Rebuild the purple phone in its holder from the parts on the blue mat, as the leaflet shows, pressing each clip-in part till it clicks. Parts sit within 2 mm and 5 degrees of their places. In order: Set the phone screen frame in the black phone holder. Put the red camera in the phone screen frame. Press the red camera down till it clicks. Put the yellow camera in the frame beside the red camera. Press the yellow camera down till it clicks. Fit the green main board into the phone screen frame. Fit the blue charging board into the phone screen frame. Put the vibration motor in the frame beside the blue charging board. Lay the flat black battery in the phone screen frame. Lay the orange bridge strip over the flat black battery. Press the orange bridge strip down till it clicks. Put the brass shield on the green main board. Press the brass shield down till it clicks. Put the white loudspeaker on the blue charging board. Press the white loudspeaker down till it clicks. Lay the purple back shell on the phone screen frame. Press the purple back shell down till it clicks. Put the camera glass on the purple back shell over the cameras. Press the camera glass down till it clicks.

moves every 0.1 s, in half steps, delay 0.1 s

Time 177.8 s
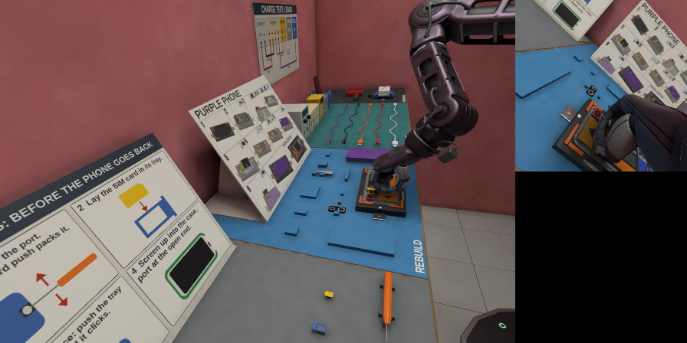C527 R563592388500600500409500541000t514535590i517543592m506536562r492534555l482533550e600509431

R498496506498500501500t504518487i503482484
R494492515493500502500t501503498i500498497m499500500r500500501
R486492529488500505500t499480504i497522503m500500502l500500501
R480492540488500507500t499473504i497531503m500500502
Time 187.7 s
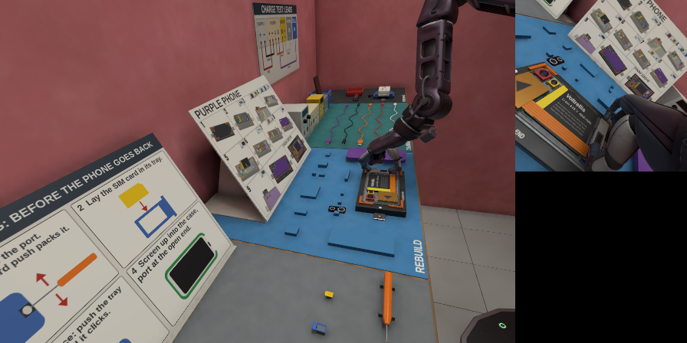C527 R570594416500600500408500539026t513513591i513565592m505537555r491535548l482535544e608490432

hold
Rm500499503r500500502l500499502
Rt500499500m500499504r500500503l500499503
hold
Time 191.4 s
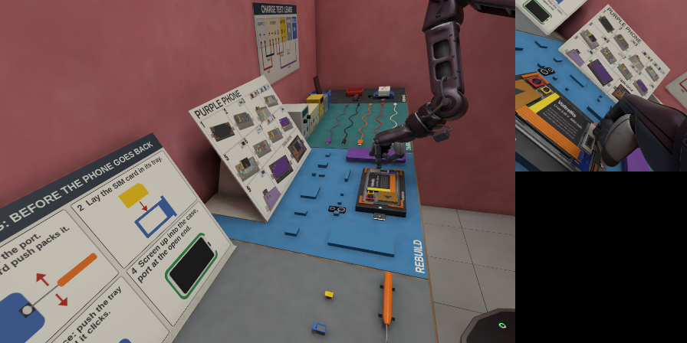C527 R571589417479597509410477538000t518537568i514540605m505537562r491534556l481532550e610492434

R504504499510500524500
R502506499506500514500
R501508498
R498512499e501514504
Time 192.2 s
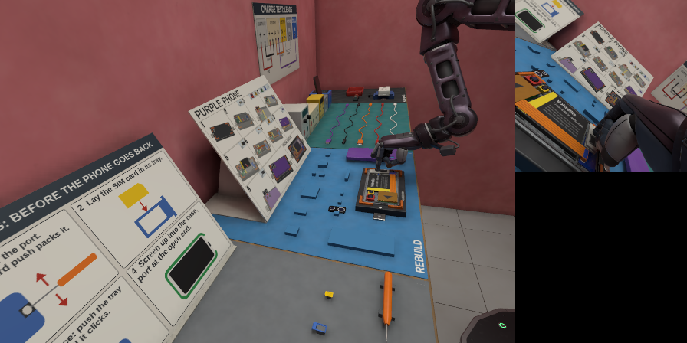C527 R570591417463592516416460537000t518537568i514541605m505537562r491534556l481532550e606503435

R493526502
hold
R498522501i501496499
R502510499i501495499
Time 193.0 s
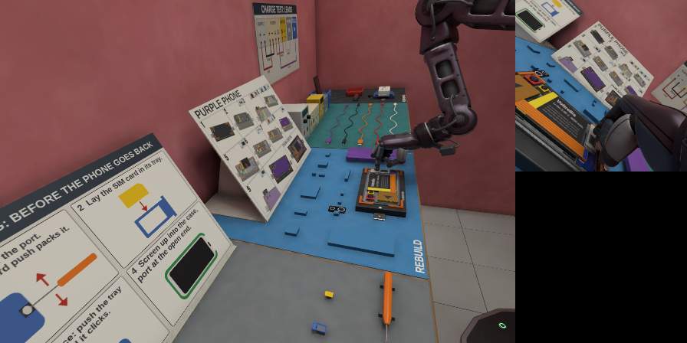C527 R570591417465592515415462537000t518537568i514540605m505537562r491534556l481532550e607501435

R501480498486500469500i500501500
R498484499484498467500
R496488501486498467500i499503501
R496490501487500471500
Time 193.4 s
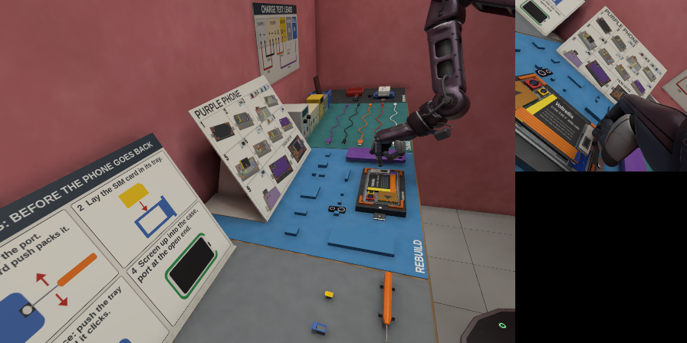C527 R571587417486599506409485539000t518537568i515539604m505537562r491534556l481532550e613487434

R496492499490500476500i500501501
R499496498494500486500
hold
hold
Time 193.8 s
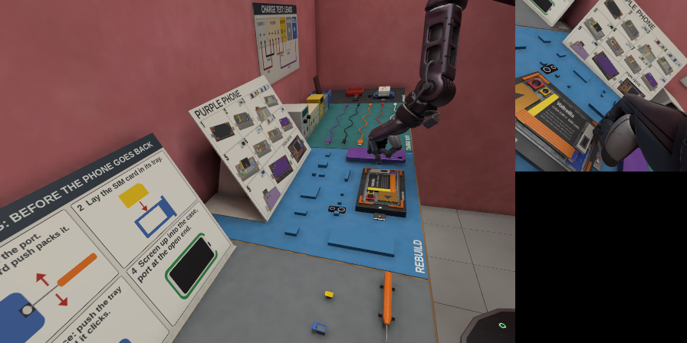C527 R571586417499600500408499540000t518537568i515540605m505537562r491534556l481532550e613483432

R501498498
hold
Rt500500502i499503501m500500501
Rt499498515i499515503m500501510
Rt497484532i501531503m499510528
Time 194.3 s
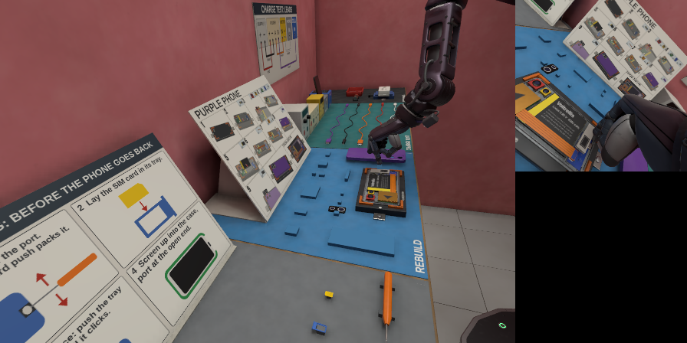C527 R571586417500600500408500540000t517537572i514544606m505537565r491534556l481532550e613483432

Rt496464534i503541500m499535540l501500500
Rt496456521i504536497m500547531
Rt498468506i505524496m501541515
Rt499482498m502525502
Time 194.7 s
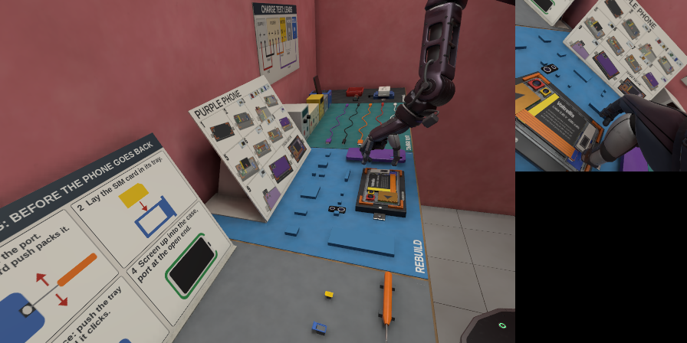C527 R571586417500600500408500540065t513500605i517582606m504573605r491534556l482532550e613483432

Rm501510500
hold
Rm500501500
R501498502500490500500
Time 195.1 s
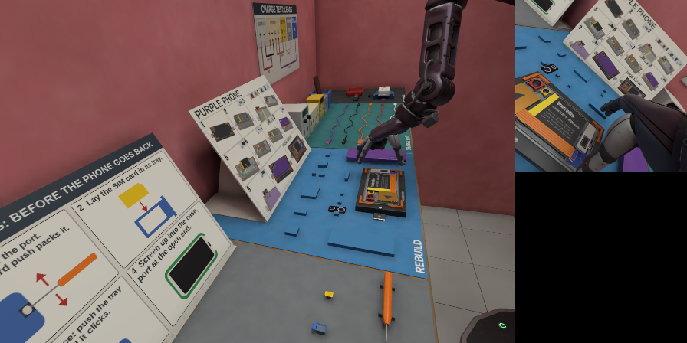C527 R571586417500600500408500540081t513489603i520589604m505589605r491534556l482532550e613483432

R503492511500474500500
R508488525500454500500
R511490541500440500500
R516494552500430500500
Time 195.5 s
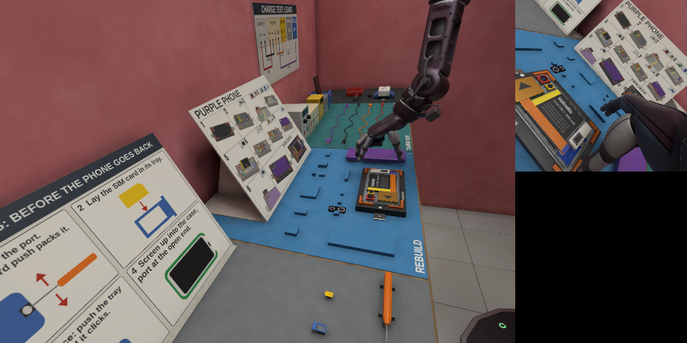C527 R572584422499600499401500513081t512489603i520589604m505589605r491534556l482532550e621480434

R519496559500428500500
R522500562502426501500
R522504562502426499500
R521508558502428499500
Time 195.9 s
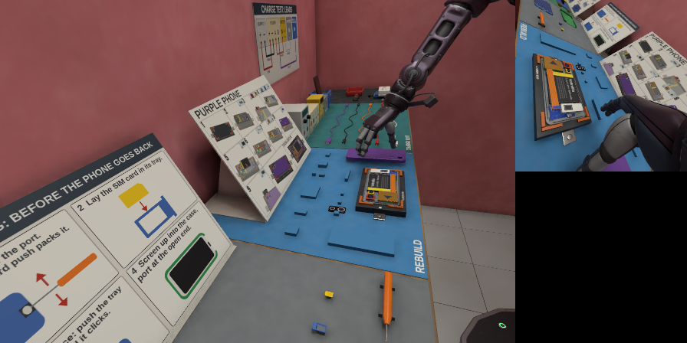C527 R575584433499600500405499469081t512489603i520589604m505589605r491534556l482532550e639489443

R518510555501428498500
R515514552498426499500
R514516547498428499500
R512520539500434500500
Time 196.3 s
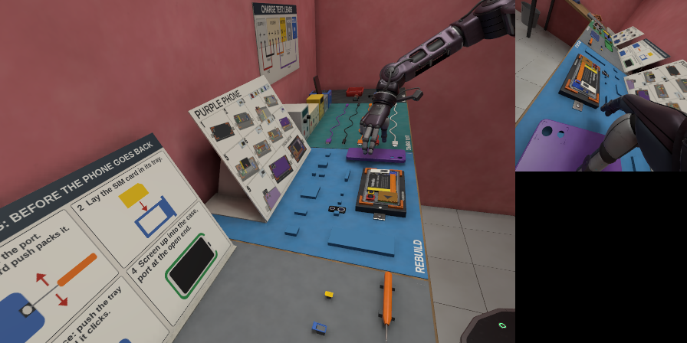C527 R579587446500600499437499423081t512489603i520589604m505589605r491534556l482532550e648513447

R508522525502446501500
R505518512502462501500
hold
hold
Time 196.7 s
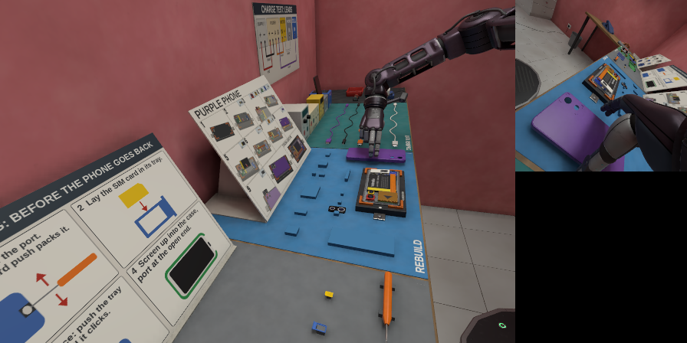C527 R580591450499600500460499408081t512489603i520589604m505589605r491534556l482532550e641518447

R499498496501500498500
hold
hold
hold
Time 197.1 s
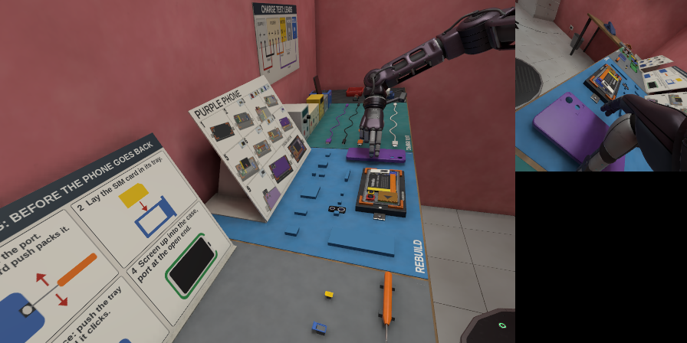C527 R580591450500600500460500408081t512489603i520589604m505589605r491534556l482532550e640518447

hold
Rm500499500
Ri498500500m499488500
Ri495500500m498465490
Ri494500500m499453470
Ri495499500m501462460
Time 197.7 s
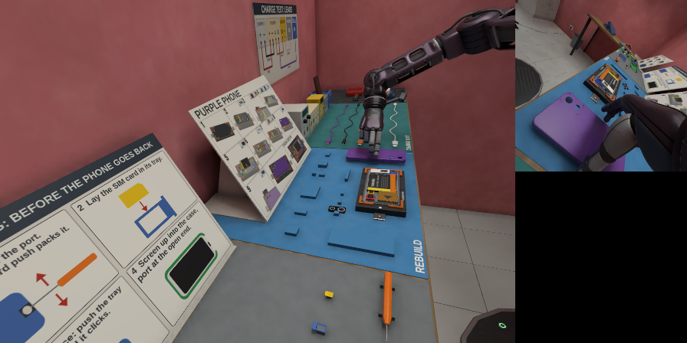C527 R580591450500600500460500408071t512489603i516589604m504555595r491534556l482532550e640518447

Rm501482468
hold
hold
Rm500499498
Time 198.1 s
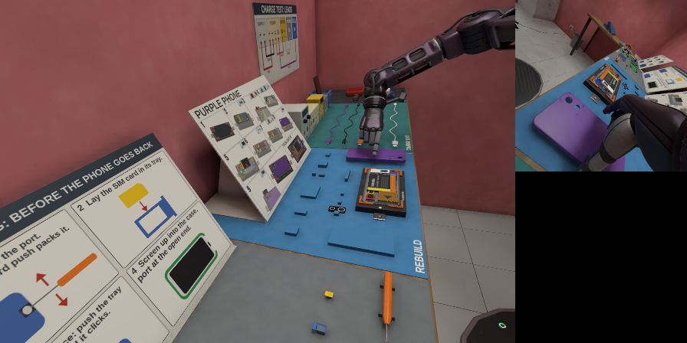C527 R580591450500600500460500408061t512489603i513589604m505537563r491534556l482532550e640518447

R501498496500502500500t500505501i500495501
R499496496500508500500e508506500
R498494491500514500500t500506501i500495501
R497494489502520501500t500507497i500494496
R496494484500524500500i500494495
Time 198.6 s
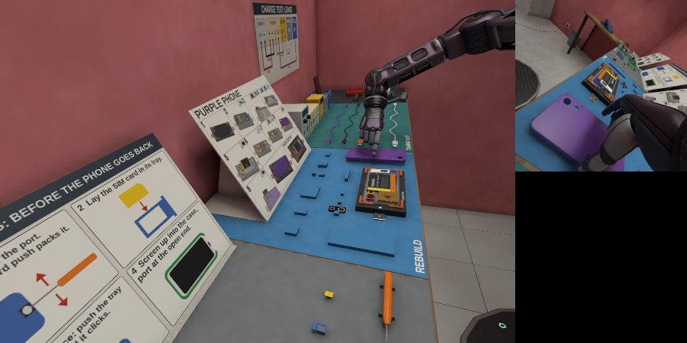C527 R580590450500600500456500410053t513494604i513583605m505536562r491534556l482532550e642518447

R495494480500528500500t500506494i500495494
R494494476500530500500t500504495i500496494
R495494474500530500500t500505494i500496494
R493494473500530500500t500505493i500496494
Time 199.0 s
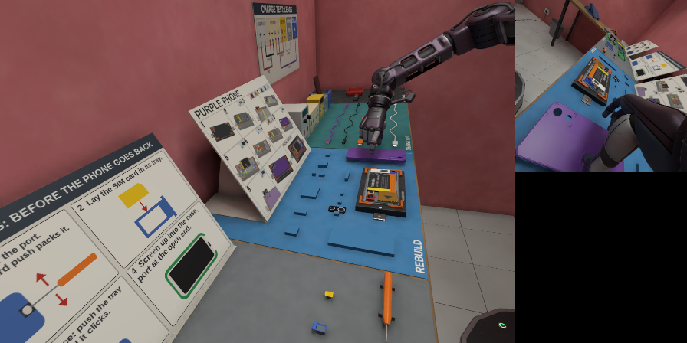C527 R579589446500600500440500420041t513502599i513575599m505536562r491534556l482532550e646515447

R493496473500532500500t500505494i500496495
R494496471500532500500t500504496i500495497
R494498471499532502500t500505497i500495498
R494498471499532502500t500505498i500496499
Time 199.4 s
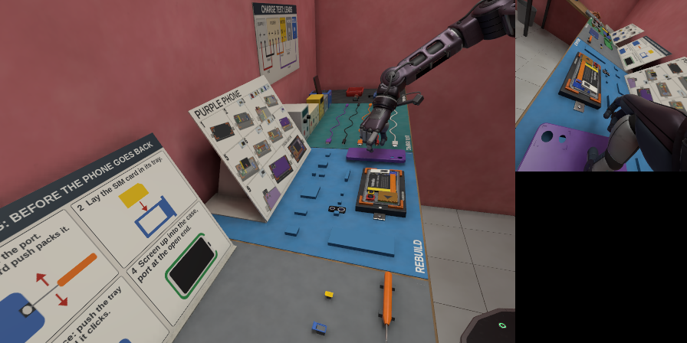C527 R578589441500600500424500435032t513508592i513569592m505536562r491534556l482532550e649509447

R494498471500532500500i500495500e490472497
R492498471500532500500t501505500i501495500
R492498471500530500500i501495500
R491498473500530500500i501495500
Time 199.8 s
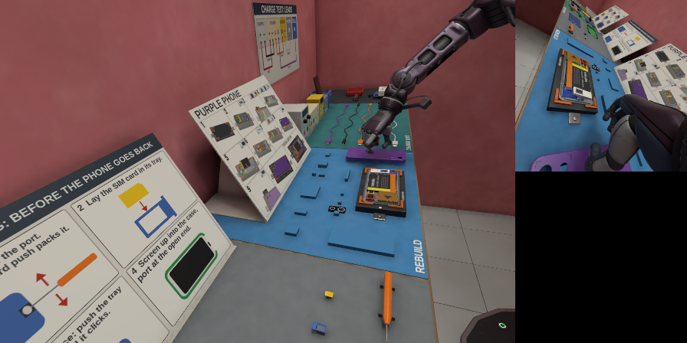C527 R576588435500600500410500456022t513515590i514563591m505536562r491534556l482532550e645500446

R492498471500532500500t500502500i500495500
R492500471500532500500i500495500
R492500471500532500500t500502500i500495500
R492500471502532501500t501504500i501495500
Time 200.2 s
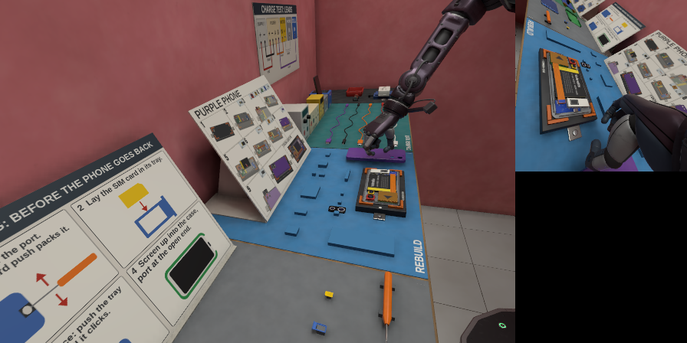C527 R575588430500600500403500477017t514517590i514557592m505536562r491534556l482532550e634489442

R494500471502532501500t501504500i501495500
R494502471500530500500t501504500i501495500
R493502473500530500500t500504500i500495500
R493502473500532500500t500504500i500495500
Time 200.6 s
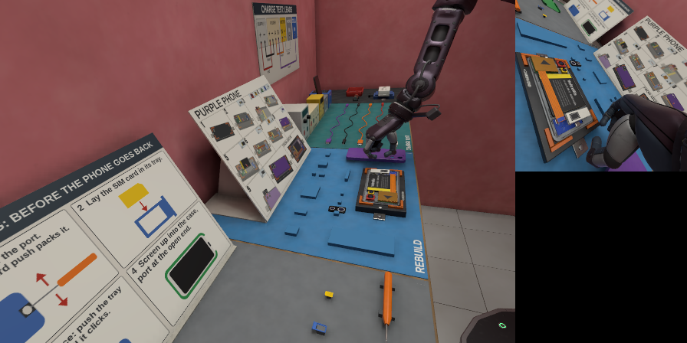C527 R573589425500600500400500496010t515521591i515552592m505536562r491534556l482532550e625485438

R493502473500532500500t500504500i500495500
R493502473500532500500t500504500i501495500
R494504476502530501500t500504500i501495500
R495504480502526501500t500504500
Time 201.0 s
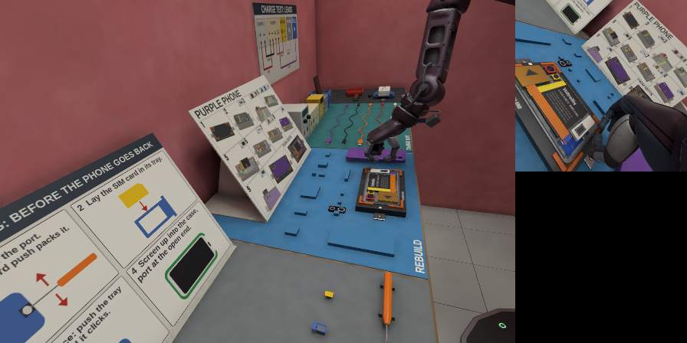C527 R572589420500600500402500519003t515526591i516546592m505536562r491534556l482532550e617485435

R496504484500522500500t500504500e477510492
R497504487500520500500t500504500
R498504491500516500500t500505500
R500502494500512500500t500505500
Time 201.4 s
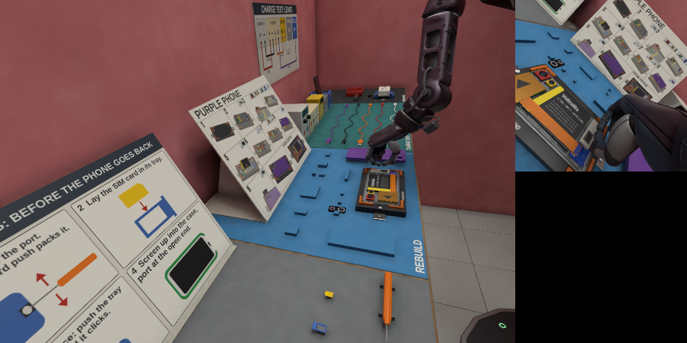C527 R571590417500600500406500535000t515530591i516543592m505536562r491534556l482532550e612486433

Rt500505499i500499499
R501500498t500503498i500496498r500500499
Rm500500498r500500498l501501498
Rr500500497l501500498
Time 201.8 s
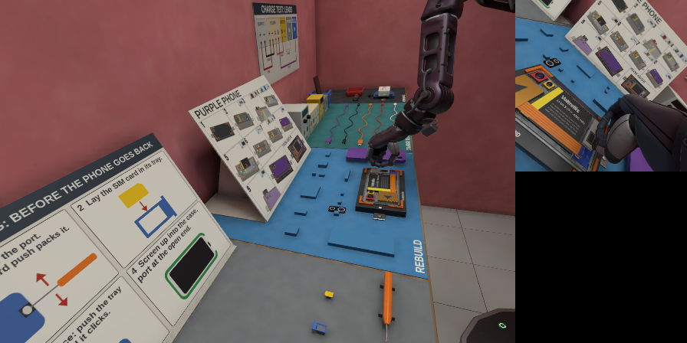C527 R571591417500600500408500540000t514534591i516543592m505536562r491534555l482533550e611487433

R501502498m500500497l501500498
R501510498r500500498l500500498
R499518498499500502500m500500498r500501498
R498522499m500501498l500501499
R501524498l500501499
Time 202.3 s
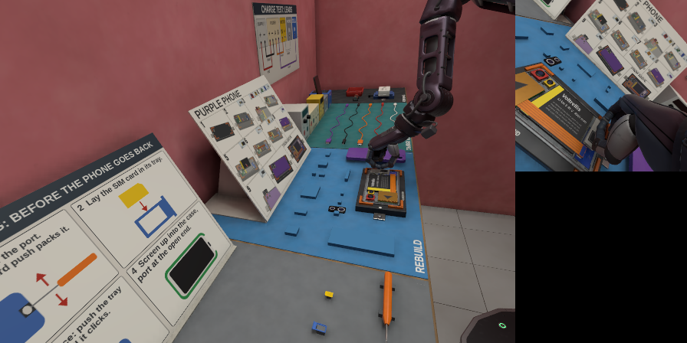C527 R571592417500600500408500540000t514533591i516542592m505536559r491534552l482533547e611489434

R501522498t500502499i500498499
R501528498t502510494i502491494
R501532498t504519489i504484488m500500499r500501499
R501532498t505523485i505481485m500500498r500500498l500500498
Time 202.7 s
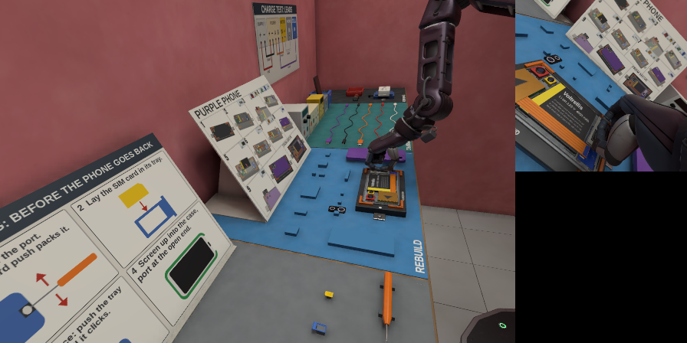C527 R571594417498600500408498540000t514533588i517542589m505537557r491534551l482534546e610492434

Rt504523486
R496502499500500500500m500500498r500500498
Rm500500498r500501498l500501498
Rm500500498
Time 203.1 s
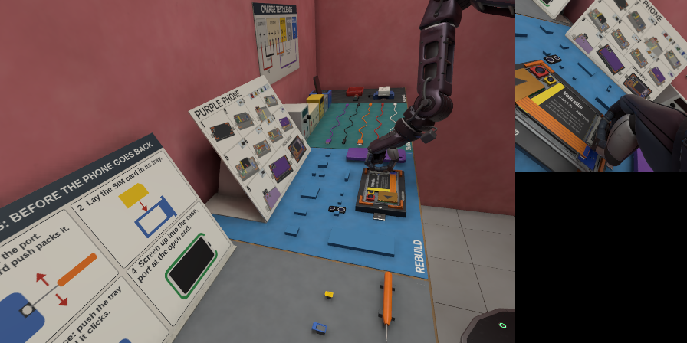C527 R571594417498600500408498540000t514534589i516542590m505537555r492534549l482534544e610492434

R501506498501500498500t505522484i505481483m500501498r500501498
hold
R501504498r500501499
R501502498
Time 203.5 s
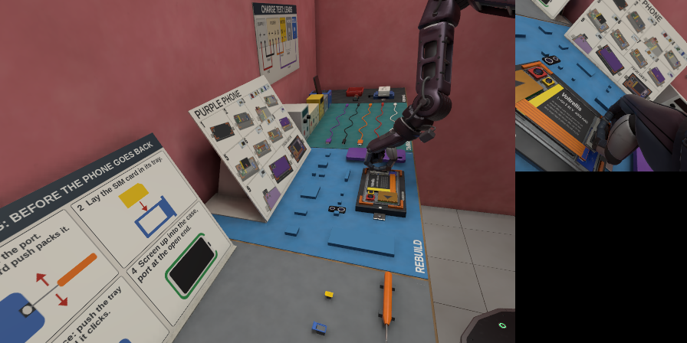C527 R570594417498600500408498540000t514534590i516541591m505538553r492536547l481535543e610492434

hold
R501500496t505521483
R501498496t505522483
R501492498
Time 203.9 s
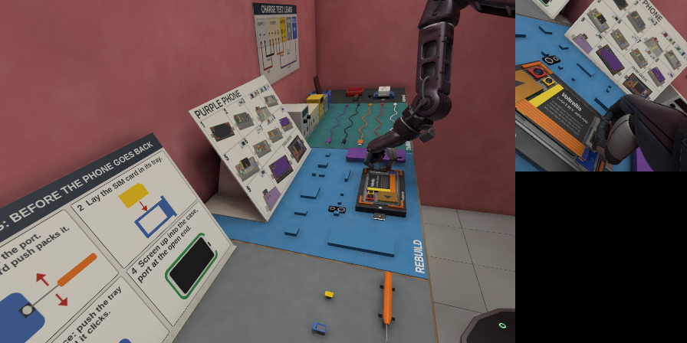C527 R570594417498600500408498540000t514534590i516541591m505538553r492536547l481535543e610491434

R501478498
R501470498i505480482
R501478496
hold
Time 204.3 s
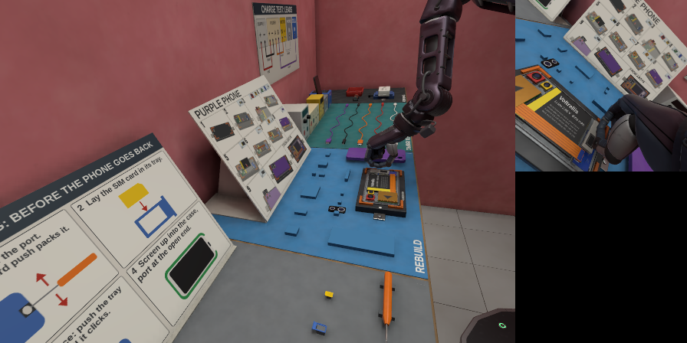C527 R570590417498600500408498540000t514534590i516541591m505538553r492536547l481535543e612487434

R501498498t504521485i504482484
Rt504520485i504483485
Rt504517487i504485487m500500499r500500499
Rt503513491i503489491m500501498r500501498l500501498
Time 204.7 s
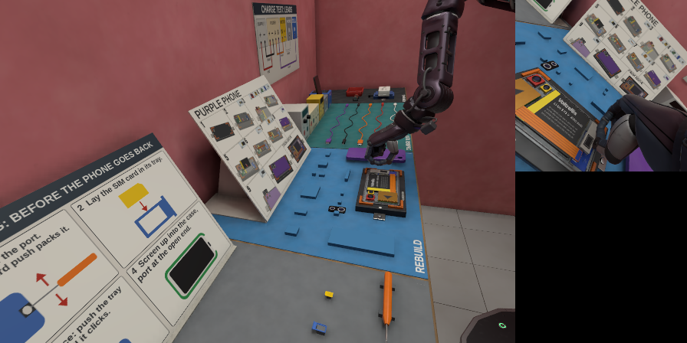C527 R570589417498600500408498540000t514535590i516542591m505538553r492536547l481535543e612487433

Rt502509493i502492493
R500502500t501505496i501496496m500501498r500501498
Rt501500499i501500499l500501499
Rm500499502r500500501l501499502
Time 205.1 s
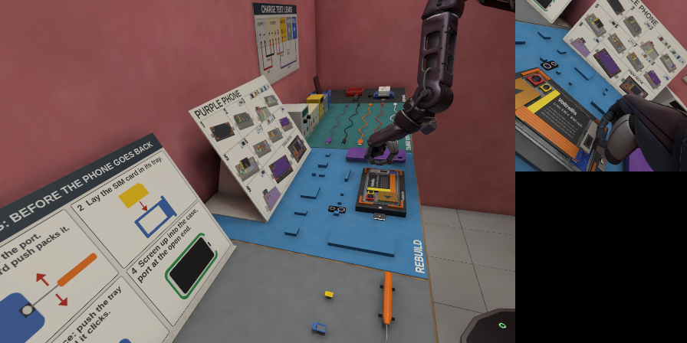C527 R570590417498600500408498540000t514534590i516542590m505539550r492537545l481536541e612487434

Ri501500500m500498504r500499503l501499503
Rt500501499m500498505r500498504l501498504
Rm500499504r500499504
R501492498l500499502
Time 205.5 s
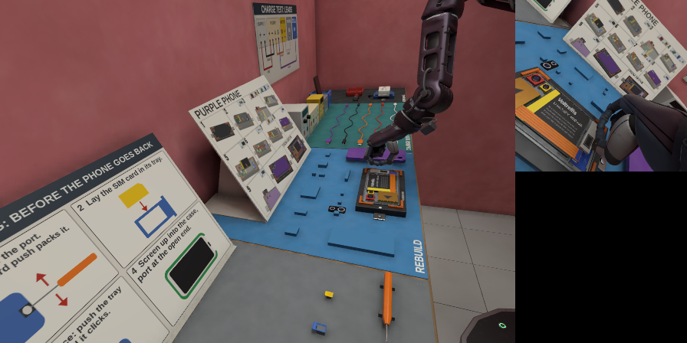C527 R570590417498600500408498540000t514533589i517543591m505537554r492535548l482534544e612487434

R501484498m500500502r500500502
R501482498
hold
Rl501500501
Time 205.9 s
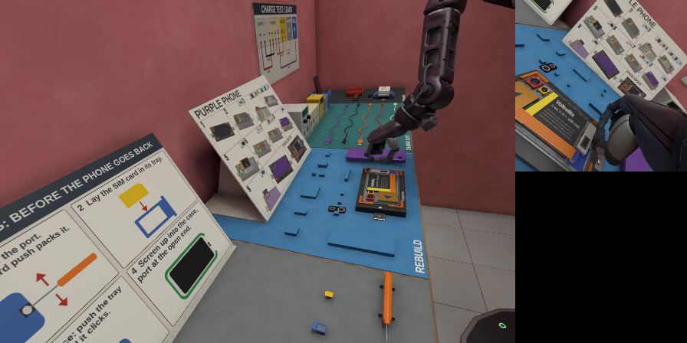C527 R570587417498600500408498540000t514533589i517543591m505537557r492535551l482534545e613485433

Ri499498500
Rt500502500
hold
Rt501498504i499505506m500499505
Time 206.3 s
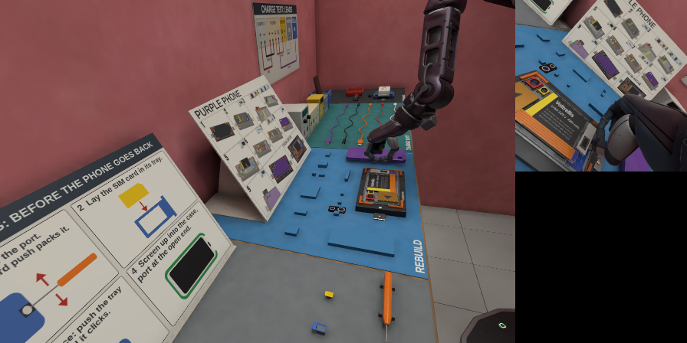C527 R570587417498600500408498540000t514533590i516543591m505537557r492535551l482534546e613485433

Rt500484512i498520513m499502522r500499501
Rt499469515i500535514m498519541r500500502l500500501
Rt499462509i502538506m498549541l500499502
Rt499470502i504526500m500546526r500500502l500499503
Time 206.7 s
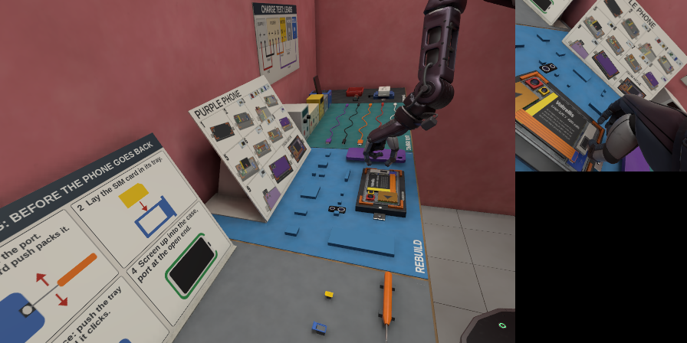C527 R570587417498600500408498540046t513506605i515576607m504553598r492535552l482533547e613485433

Ri504511498m502531508
Ri503505499m502515500r500500502
Ri502503499r500500501l500500501
hold
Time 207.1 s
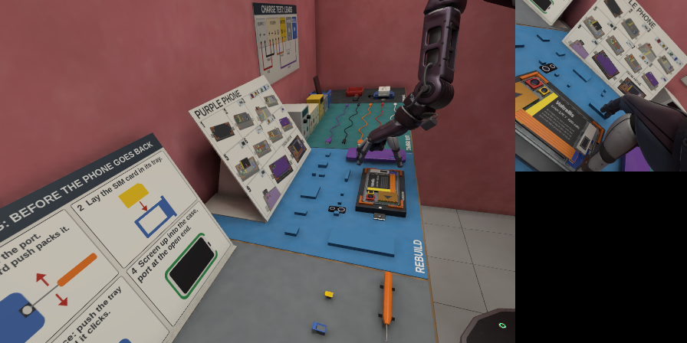C527 R570587417498600500408498540081t513490603i520589604m505588605r492535555l482533549e613485433

R502498499500496500500r500499501
R502494507500480500500i500501500
R505490518500462500500
R511488536500444500500
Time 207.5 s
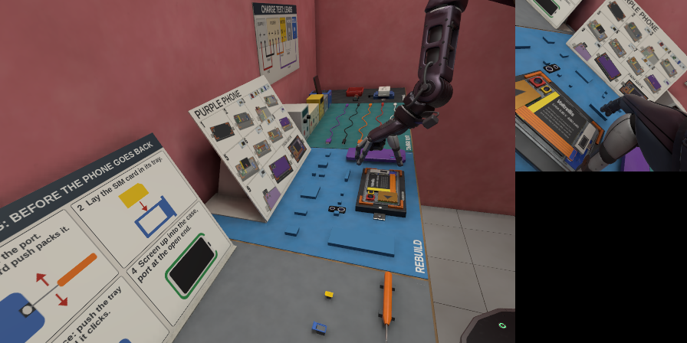C527 R570586419498600500404498528081t513489603i520589604m505589605r492534555l482533550e616483434

R516490546500434500500
R518494553502432501500
R518498555502432499500
R519502557503430497500
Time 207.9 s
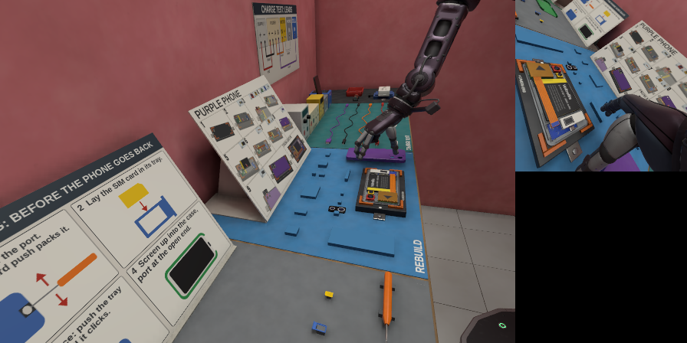C527 R573585429498600499402498482081t513489603i520589604m505589605r492534555l482533550e635487442

R521504558503428497500e606608538
R522506556501428498500
R518508553498428499500
R516512548500426500500
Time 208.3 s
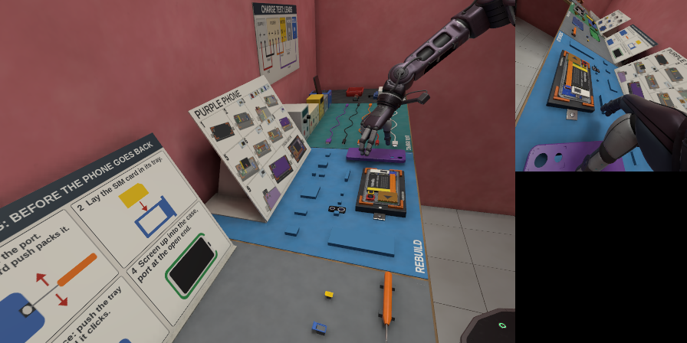C527 R578586442499600500422500437081t513489603i520589604m505589605r492534555l482533550e650508447

R515514544502428499500
R511518534502438499500
R507518521501452498500
R502512507500472500500
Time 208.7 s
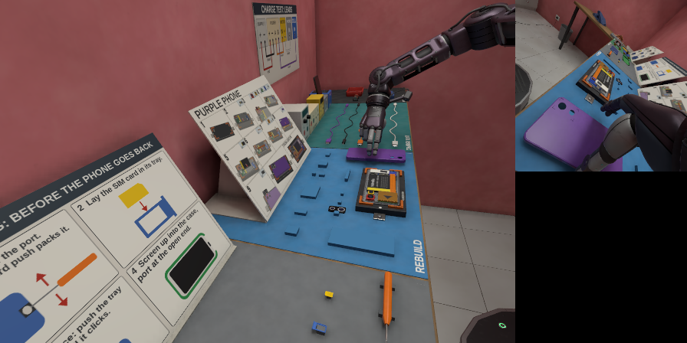C527 R580590449499600500452500412081t513489603i520589604m505589605r492534555l482533550e644516447

hold
R501500498502498499500
R501498496
hold
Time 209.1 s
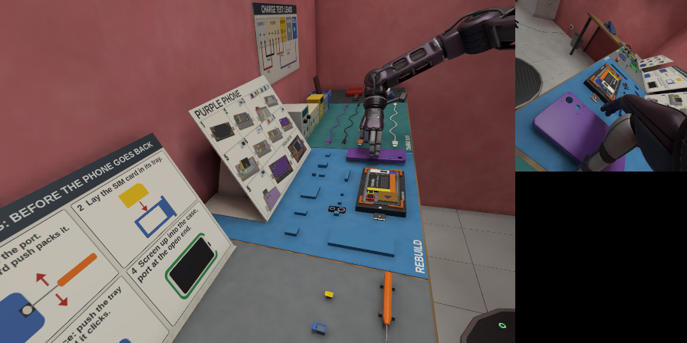C527 R580591450500600501460500408081t513489603i520589604m505589605r492534555l482533550e641518447

R499498498500500500500
hold
hold
R502512494
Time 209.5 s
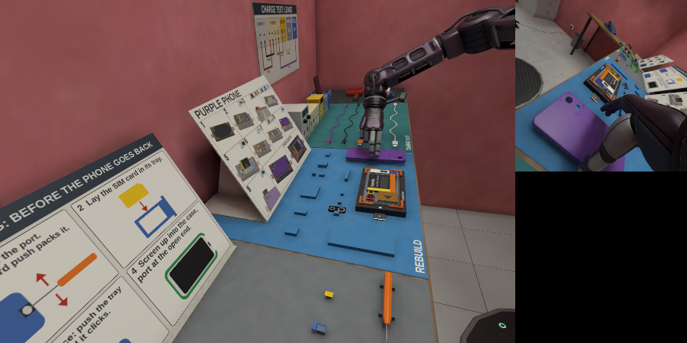C527 R580591450500600500460500408081t513489603i520589604m505589605r492534555l482533550e640518447

R502524494
R500526494
R499518496
hold
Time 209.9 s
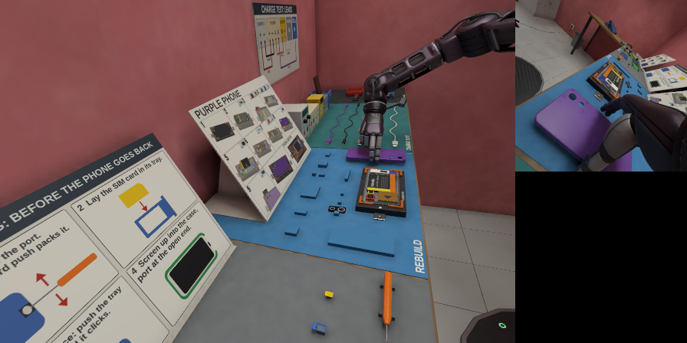C527 R580595449500600500460500408081t513489603i520589604m505589605r492534555l482533550e639520447

R501502498
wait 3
Rt499505501i500493501m500495500
hold
Rt500507501i500493501m500495500
